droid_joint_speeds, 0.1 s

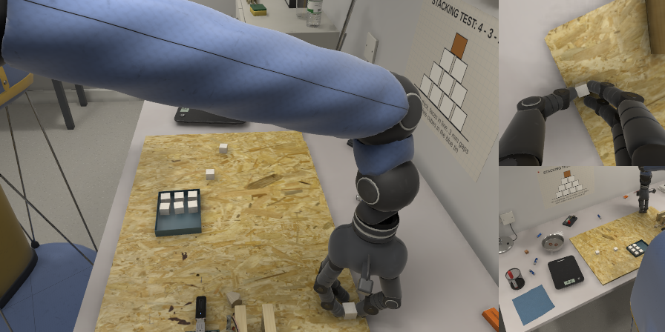R joints 98 19 -125 62 -64 21 -36, 974 -213 34, -1 0 -100, -99 14 1, 12, tips 0 -19 176, 15 18 178, -15 14 177. Torso joints 635. Base. Camera 888 -632 613, -17 78 -60, 98 21 0

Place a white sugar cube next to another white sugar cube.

[0.13, 0.06, 0.07, 0.19, -0.10, -0.02, 0.08, 1.00, 0.000, 0.000, 0.000, 0.000, 0.000, 0.000, 0.000, 0.000, 0.000, 0.000, 0.000, 0.000, 0.00]
